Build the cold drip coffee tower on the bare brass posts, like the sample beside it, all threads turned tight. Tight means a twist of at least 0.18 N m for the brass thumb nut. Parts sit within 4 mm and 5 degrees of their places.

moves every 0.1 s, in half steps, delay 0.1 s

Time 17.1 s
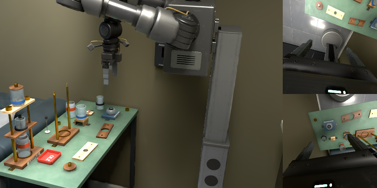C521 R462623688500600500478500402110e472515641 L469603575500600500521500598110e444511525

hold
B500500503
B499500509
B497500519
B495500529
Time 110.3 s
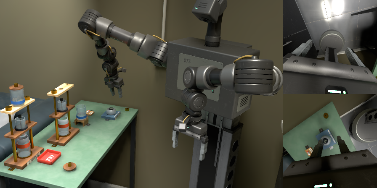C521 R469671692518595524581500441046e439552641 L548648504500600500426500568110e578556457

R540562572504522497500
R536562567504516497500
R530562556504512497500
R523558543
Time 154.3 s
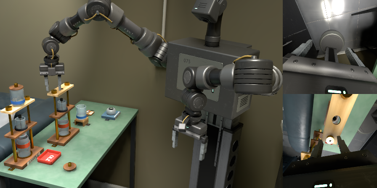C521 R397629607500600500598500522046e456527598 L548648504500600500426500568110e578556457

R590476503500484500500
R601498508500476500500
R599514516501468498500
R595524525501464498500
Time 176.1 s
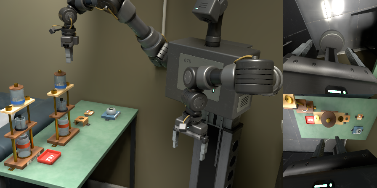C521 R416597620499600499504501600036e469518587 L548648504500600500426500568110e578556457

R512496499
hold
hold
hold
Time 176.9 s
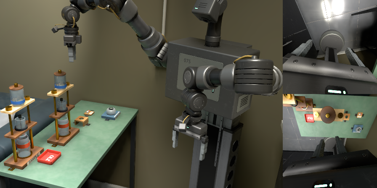C521 R419596619500600500504501600036e472517585 L548648504500600500426500568110e578556457

hold
hold
hold
hold
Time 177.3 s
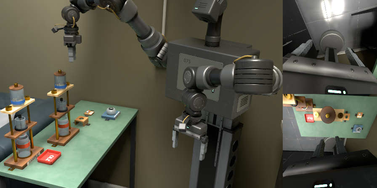C521 R419596619500600500504500600036e472517585 L548648504500600500426500568110e578556457

done
